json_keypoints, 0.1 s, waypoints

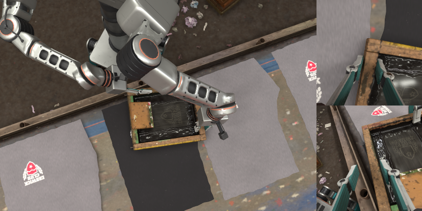R 338 328 86, -38 66 -65, 86 51 0, 51. L 399 616 29, 22 -3 -97, 52 -85 14, 28. Camera 582 506 1087, -18 -9 -98, -42 91 -1
{"right": {"points": [384.3, 248.6, 163.8, 307.6, 310.0, 86.2, 368.6, 345.7, 86.4]}, "left": {"points": [372.6, 619.6, 145.6, 412.0, 596.0, 32.1, 387.0, 636.9, 25.2]}}

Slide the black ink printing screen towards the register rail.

{"right": {"points": [384.6, 247.8, 163.9, 307.8, 309.1, 86.4, 368.9, 344.8, 86.4]}, "left": {"points": [378.1, 605.3, 146.5, 405.2, 600.8, 29.3, 395.3, 618.2, 28.0]}}
